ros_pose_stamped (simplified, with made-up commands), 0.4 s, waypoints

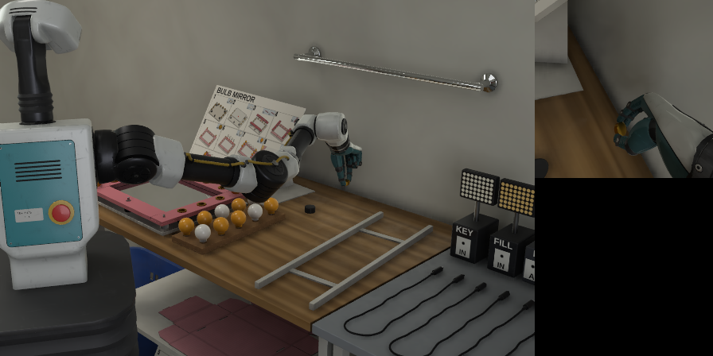R 458 -790 72, -1 -16 -99, 85 -52 7, 20, tips 15 28 125, 24 62 125, 6 63 125, -10 41 57, -22 41 52. Base. Camera -1405 -126 779, 92 -22 -34, -23 -97 -1
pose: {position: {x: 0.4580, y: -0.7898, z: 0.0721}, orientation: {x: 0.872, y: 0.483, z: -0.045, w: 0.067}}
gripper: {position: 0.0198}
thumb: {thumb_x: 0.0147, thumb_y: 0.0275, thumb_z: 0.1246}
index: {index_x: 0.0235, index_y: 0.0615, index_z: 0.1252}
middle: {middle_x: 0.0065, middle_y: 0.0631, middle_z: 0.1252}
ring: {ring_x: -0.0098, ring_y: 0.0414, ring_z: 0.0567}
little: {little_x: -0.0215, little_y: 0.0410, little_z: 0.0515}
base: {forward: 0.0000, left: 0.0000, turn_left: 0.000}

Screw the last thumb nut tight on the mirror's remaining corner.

pose: {position: {x: 0.4519, y: -0.7273, z: 0.1558}, orientation: {x: 0.934, y: 0.348, z: -0.056, w: 0.060}}
gripper: {position: 0.0045}
thumb: {thumb_x: 0.0154, thumb_y: 0.0405, thumb_z: 0.1207}
index: {index_x: 0.0225, index_y: 0.0555, index_z: 0.1232}
middle: {middle_x: 0.0057, middle_y: 0.0562, middle_z: 0.1223}
ring: {ring_x: -0.0107, ring_y: 0.0429, ring_z: 0.0553}
little: {little_x: -0.0212, little_y: 0.0410, little_z: 0.0514}
base: {forward: 0.0000, left: 0.0001, turn_left: 0.000}
